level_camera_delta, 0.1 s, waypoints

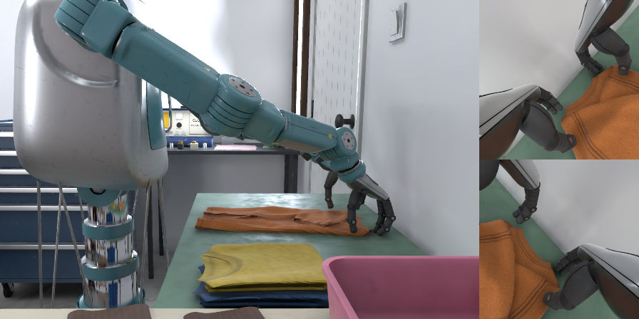R 302 300 922, -7 100 -1, 99 7 14, 44, tips 15 17 124, 21 76 126, 4 76 126. L 286 281 1072, 2 100 0, -99 2 13, 54, tips 16 -13 124, 21 -81 125, 4 -83 125. Base. Camera 1097, 0 15 99, 100 -1 0

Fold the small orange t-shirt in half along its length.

R499501501500499500501t500500500i500501500m500500500 L509502502500498503496t500497500i500503500m500501500 B500500500
